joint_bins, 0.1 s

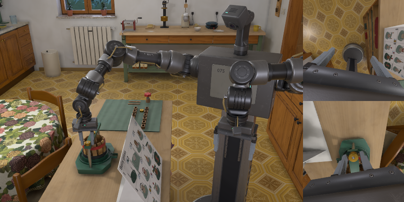R joints -63 130 30 75 -56 26 81, 536 -570 177, 0 0 -100, 54 -84 0, 38. L joints 117 12 -105 90 -82 27 166, 538 108 339, 0 1 -100, 0 -100 -1, 110. Torso joints 802. Base. Camera 1411 263 932, -79 -44 -42, -47 88 -2

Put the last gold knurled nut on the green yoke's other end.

131 128 127 128 126 129 127 88 128 128 128 128 128 128 128 255 128 128 128 128
